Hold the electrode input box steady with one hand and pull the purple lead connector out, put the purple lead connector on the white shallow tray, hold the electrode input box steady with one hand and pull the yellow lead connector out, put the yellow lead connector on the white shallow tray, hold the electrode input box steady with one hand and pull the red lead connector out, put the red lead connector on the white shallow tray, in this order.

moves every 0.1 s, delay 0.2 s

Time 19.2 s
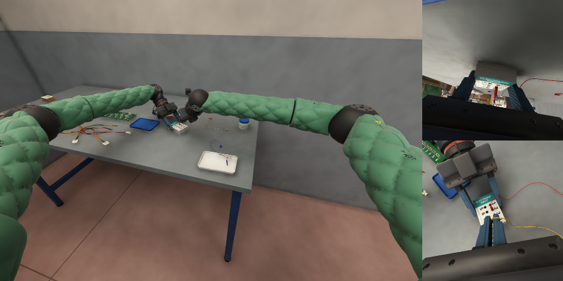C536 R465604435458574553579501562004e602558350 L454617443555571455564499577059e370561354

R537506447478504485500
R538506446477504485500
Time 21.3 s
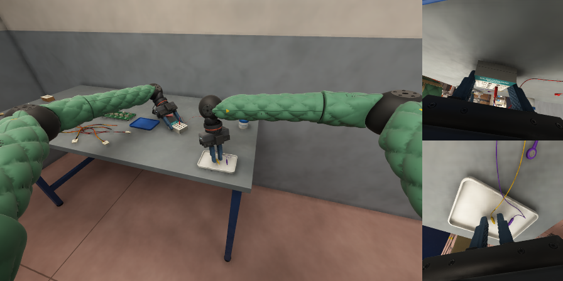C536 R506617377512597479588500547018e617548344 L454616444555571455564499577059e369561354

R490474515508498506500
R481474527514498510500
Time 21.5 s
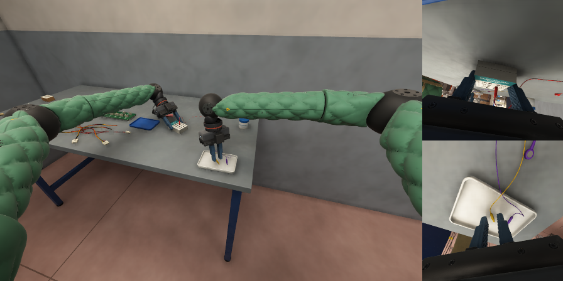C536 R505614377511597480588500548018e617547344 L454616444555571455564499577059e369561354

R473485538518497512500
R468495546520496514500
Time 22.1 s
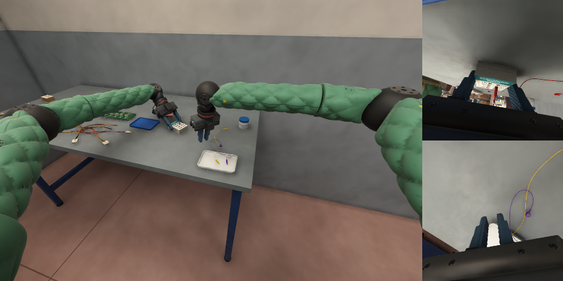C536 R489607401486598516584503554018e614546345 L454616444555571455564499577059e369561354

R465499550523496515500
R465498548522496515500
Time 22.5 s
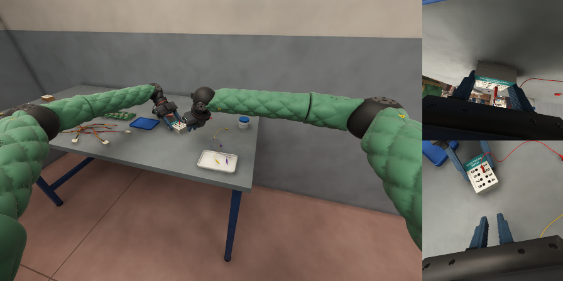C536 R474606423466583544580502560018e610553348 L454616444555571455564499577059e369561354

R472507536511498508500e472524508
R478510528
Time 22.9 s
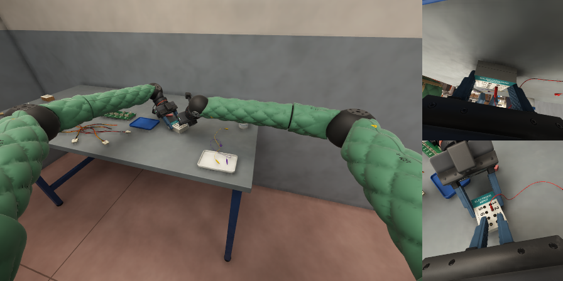C536 R461609440453568557578501563018e601563350 L454616443555571455564499577059e369561354

R496500505
R499499501
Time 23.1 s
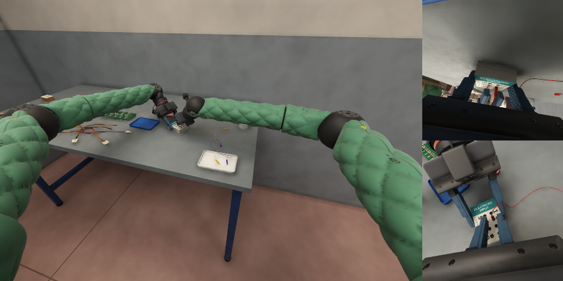C536 R458611444453567557578500563018e596565352 L454616443555571455564499577059e370561354

hold
hold
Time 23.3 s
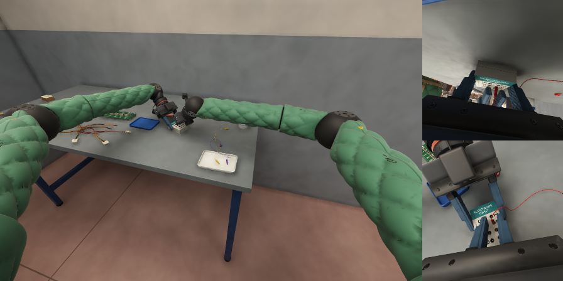C536 R457611445453567558578500563018e594566352 L454616443555571455564499577059e370561354

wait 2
R501498499500500500482
hold
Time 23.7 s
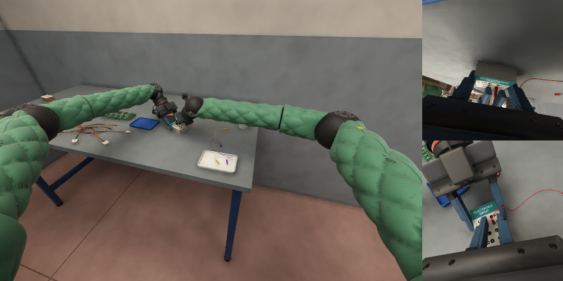C536 R457611445453567558578500563018e594566352 L454616443555571455564499577059e369561354

hold
hold
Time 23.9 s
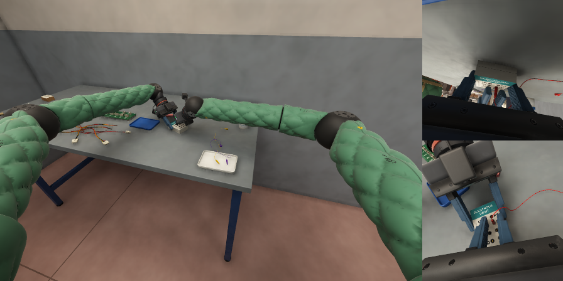C536 R457611445453567558578500563012e594566352 L454616443555571455564499577059e370561354

hold
hold
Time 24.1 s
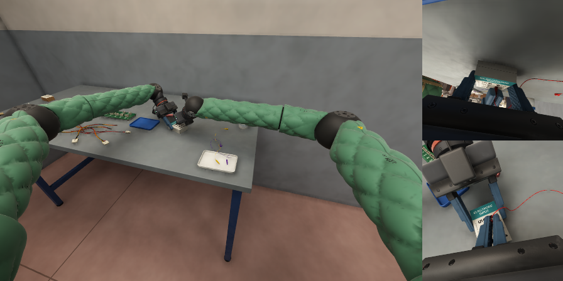C536 R457611445453567558578500563004e594566352 L454616443555571455564499577059e370561354

R500497498
R500495498
R500491498
R500487498
R500484498
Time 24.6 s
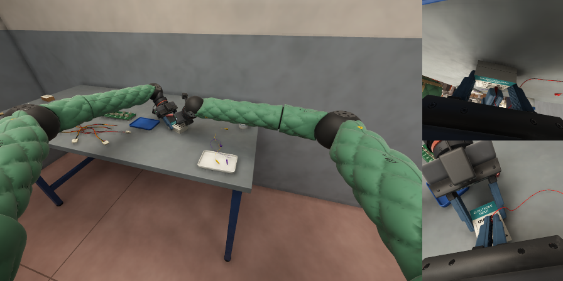C536 R457611445453567558578500563004e594565352 L454616443555571455564499577059e369561354

R501487498
R501490499
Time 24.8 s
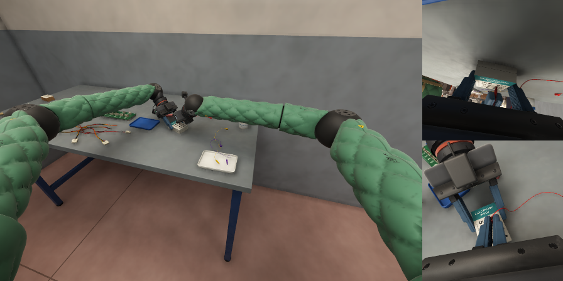C536 R457608445453567558578500563004e594564352 L454616443555571455564499577059e369561354

R501494499
hold
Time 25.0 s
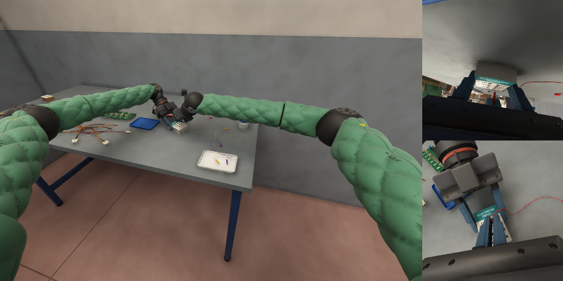C536 R457606445453567558578500563004e594563352 L454616443555571455564499577059e370561354

hold
hold
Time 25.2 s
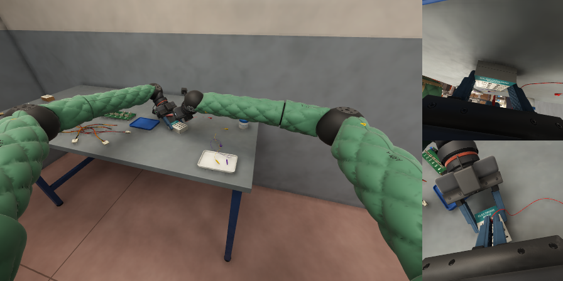C536 R457605445453567558578500563004e594562352 L454616443555571455564499577059e370561354

R506497491497501498500
R512495481494501496500 L501502498
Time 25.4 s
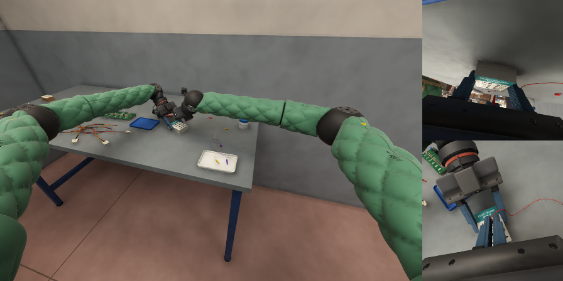C536 R457605445453567558578500563004e594562352 L454616443555571455564499577059e370561354

R520494468489502493500e509483498
R526497456484503489500
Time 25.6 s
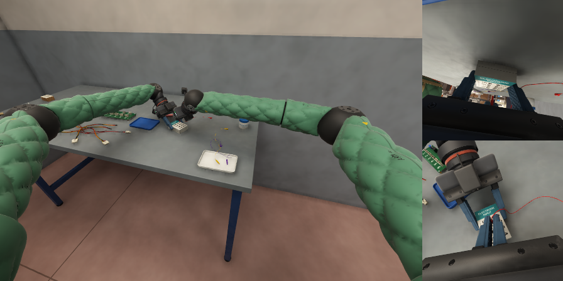C536 R458604442455569556578500562004e595562352 L454616443555571455564499577059e370561354

R530500449481503487500
R532504445479503486500 L501501498
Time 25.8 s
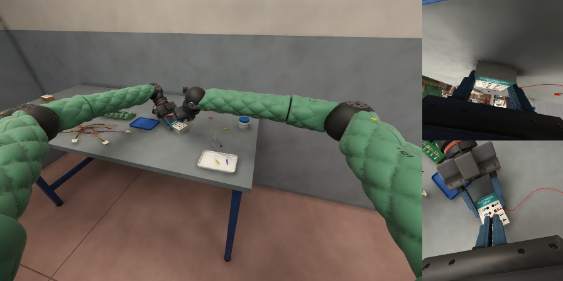C536 R464603433462579549580502560004e599555351 L454616443555571455564499577059e369561354

R534505446478504485500
R533505445477504485500
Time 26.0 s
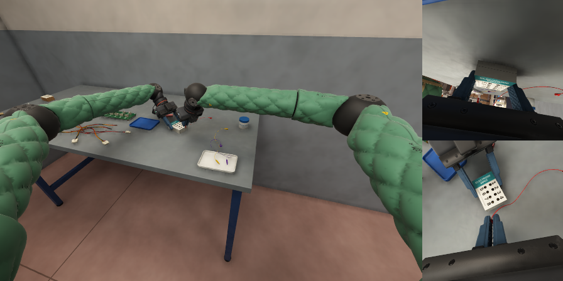C536 R469604424468586540581502559004e601553350 L454616443555571455564499577059e369561354

R533504445478504485500
R533504444478504485500e504492498 L501500498
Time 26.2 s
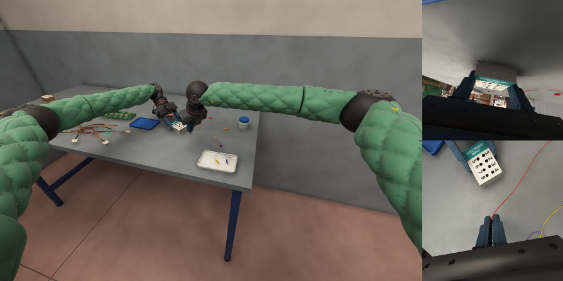C536 R476605413479594527583503556004e604549349 L454616443555571455564499577059e369561354

R534504443478504485500e504493498
R533504445478503486500
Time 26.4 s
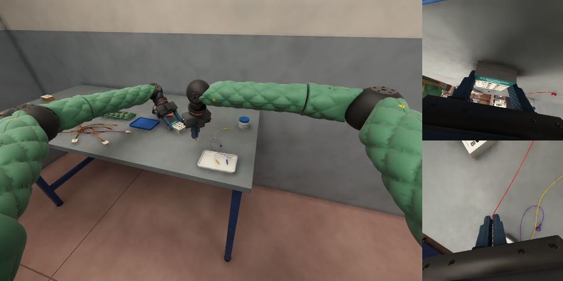C536 R483607401490599512585502553004e606547348 L454616443555571455564499577059e369561354

R528512453481503488500
R521519465486502490500
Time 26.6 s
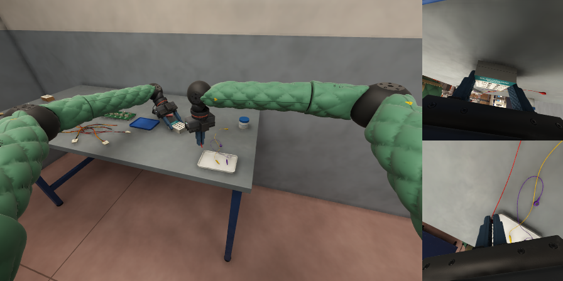C536 R490608389500600497586501550004e608544347 L454616443555571455564500577059e369561354

R513521478491501494500
R505517490496501497500 L500499498
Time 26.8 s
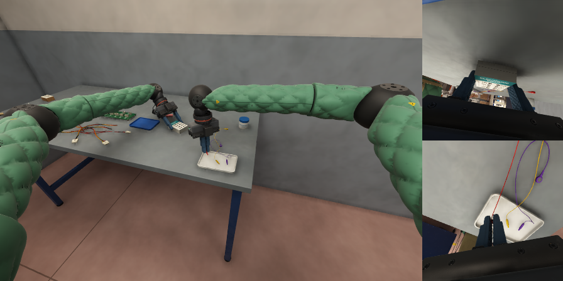C536 R495611380508599485588501548004e610545347 L454616443555571455564500577059e369561354

R502510496
R501502498500500500500
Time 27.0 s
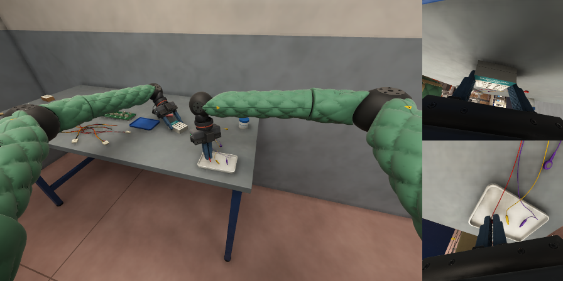C536 R497615377511597479588500548004e610547347 L454616443555571455564500577059e369561354

hold
L501499499
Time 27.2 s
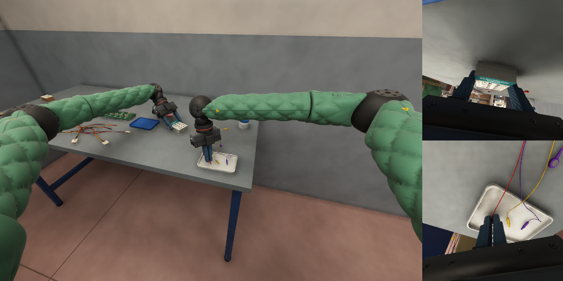C536 R497617376512597479588500548004e609548347 L454616443555571455564500577059e369561353

R500499499500500500518 L501499499500500501518
hold
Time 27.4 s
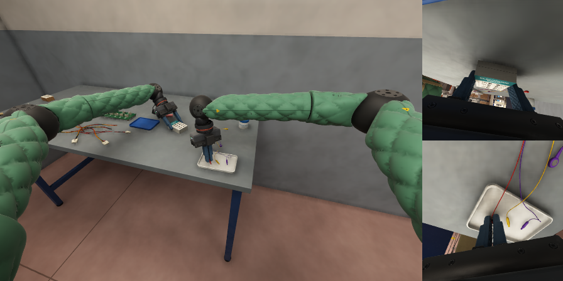C536 R497617376512597479588500548004e610548347 L454616443555571455564500577059e369561353

hold
hold
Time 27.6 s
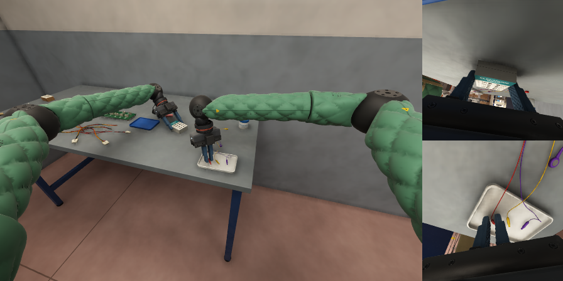C536 R497617376512597479588500548021e610548347 L454616443554571455564500577074e369561354

R501497499 L500497499
R501491499 L497492502
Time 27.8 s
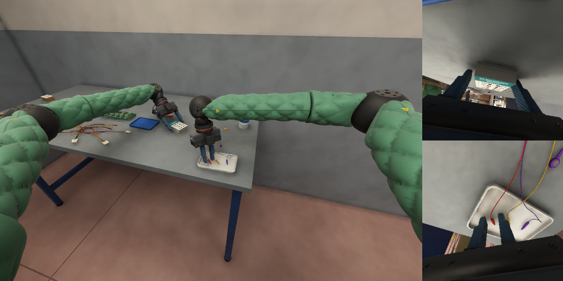C536 R497617376512597479588500548022e610548347 L454617443554571455564500577077e369561353

R501483499 L493486505
R501471499 L488475509
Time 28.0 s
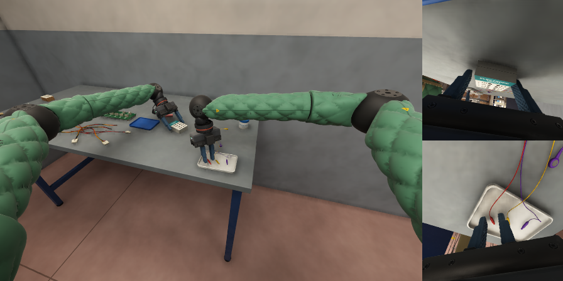C536 R497617376512597479588500548022e610548347 L454616443554571455564500577077e369561353

R501462499 L484465512e515491509
R500459499e496494501 L483460513e518487510
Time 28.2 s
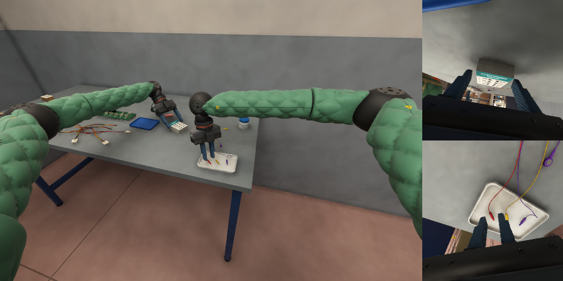C536 R497613376512597479588500548022e610547347 L452613445554571455564500577077e370560354

R500459498e496483499 L485459512e518487512
R501469499 L489469508e518492511
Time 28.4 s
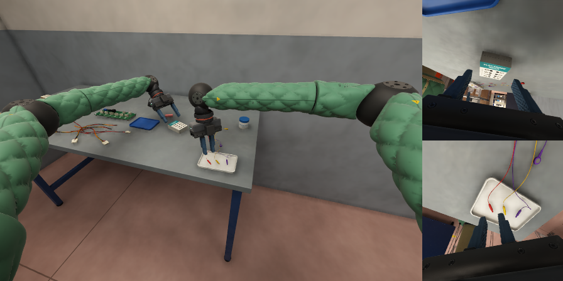C536 R497604376512597479588500548022e610543346 L448605448554571455564500577077e370557354

R501477499 L493478505
R501489499 L497489502
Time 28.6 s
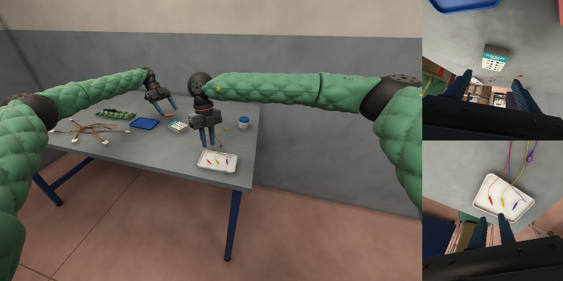C536 R497596376511597479588500548022e610539346 L445597451554571455564500577077e372553355

hold
hold
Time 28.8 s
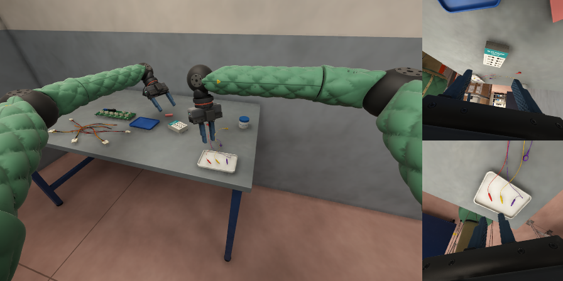C536 R497592376512597479588500548022e610535345 L443593452554571455564500577077e373551355

hold
hold
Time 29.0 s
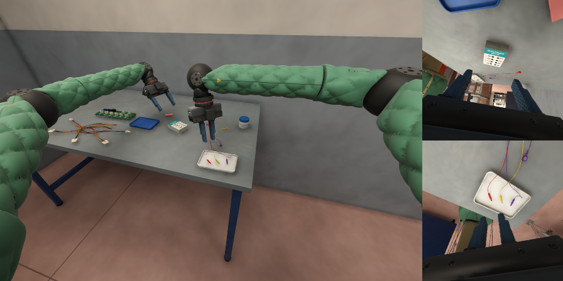C536 R497592377512597479588500548022e610535345 L443593452554571455564500577077e373550355

hold
hold
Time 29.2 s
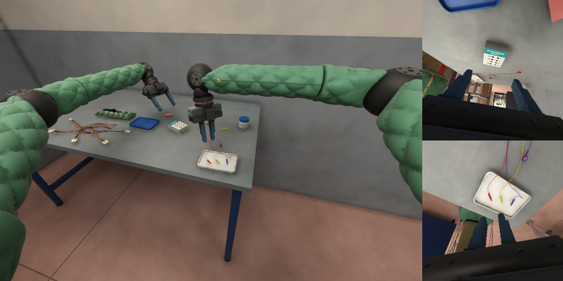C536 R497592376512597479588500548022e610535345 L443593452554571455564500577077e373550355

hold
hold
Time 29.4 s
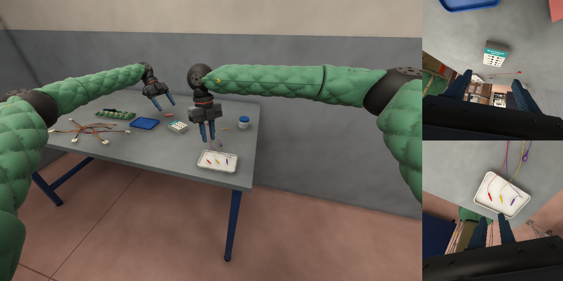C536 R497592376512597479588500548022e610535345 L443593452554571455564500577077e373550355

hold
hold
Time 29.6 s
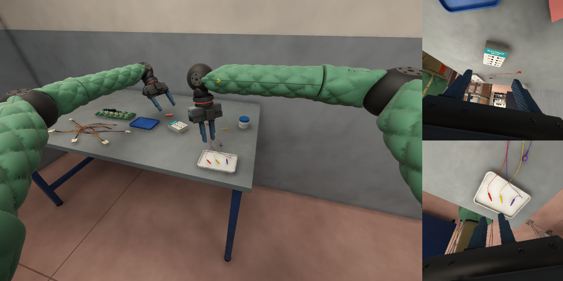C536 R497592377512597479588500548022e610535345 L443593452554571455564500577077e373550355

hold
hold
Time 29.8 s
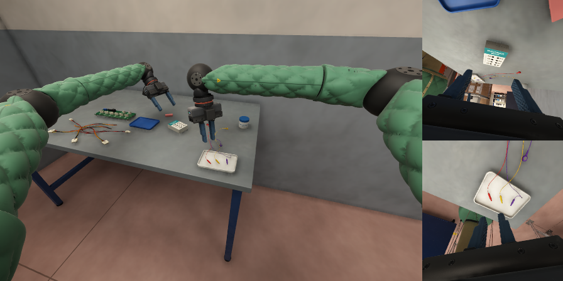C536 R497592377512597479588500548022e610535345 L443593452554571455564500577077e373550355

hold
hold
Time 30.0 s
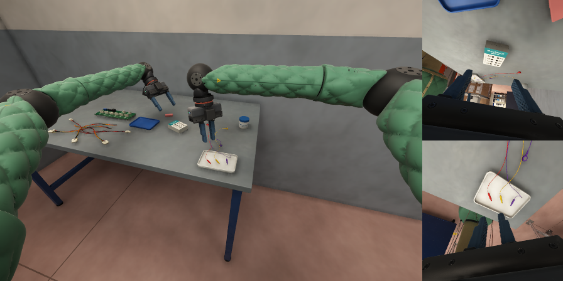C536 R497592376512597479588500548022e610535345 L443593452554571455564500577077e373550355

hold
hold
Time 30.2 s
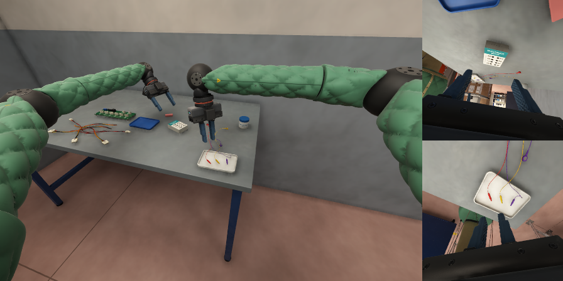C536 R497592376512597479588500548022e610535345 L443593452554571455564500577077e373550355

hold
hold
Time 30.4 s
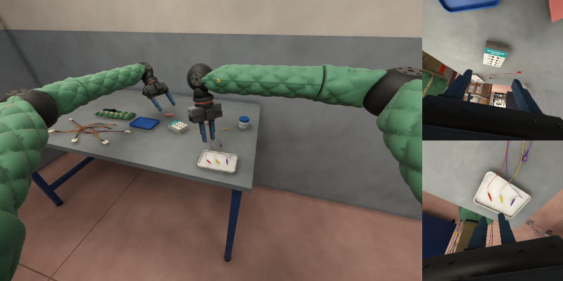C536 R497592376512597479588500548022e610535345 L443593452554571455564500577077e373550355

hold
hold
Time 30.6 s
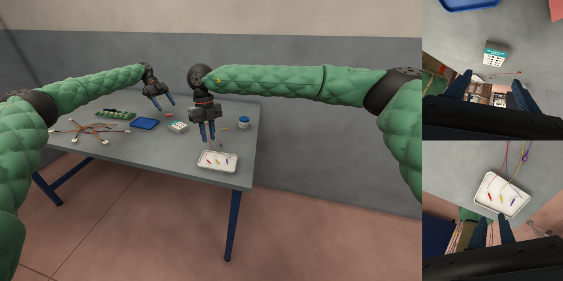C536 R497592376512597479588500548022e610535345 L443593452554571455564500577077e373550355

hold
hold
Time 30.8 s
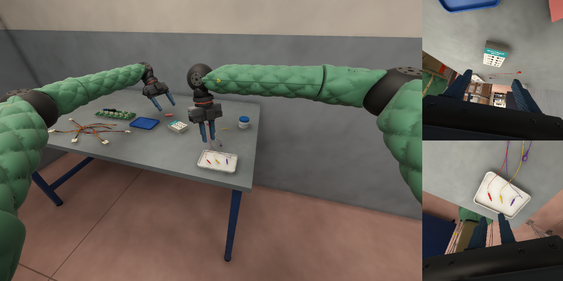C536 R497592376512597479588500548022e610535345 L443593452554571455564500577077e373550355

hold
hold
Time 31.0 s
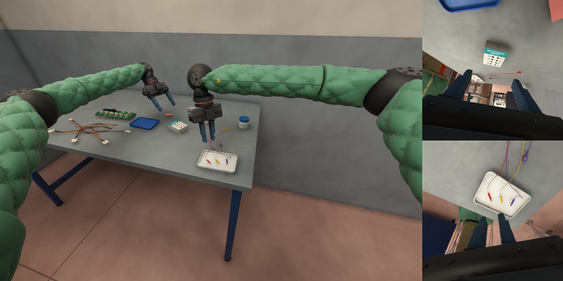C536 R497592376512597479588500548022e610535345 L443593452554571455564500577077e373550355

hold
hold
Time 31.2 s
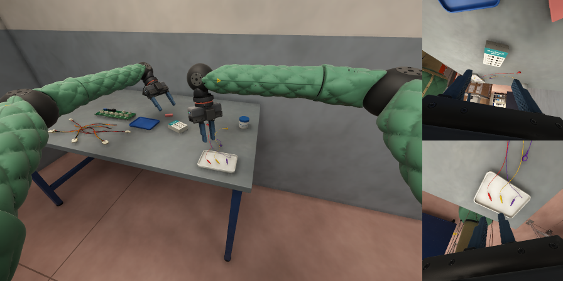C536 R497592376512597479588500548022e610535345 L443593452554571455564500577077e373550355

hold
hold
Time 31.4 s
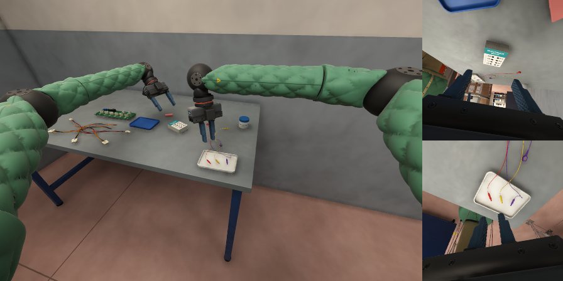C536 R497592376512597479588500548022e610535345 L443593452554571455564500577077e373550355

done
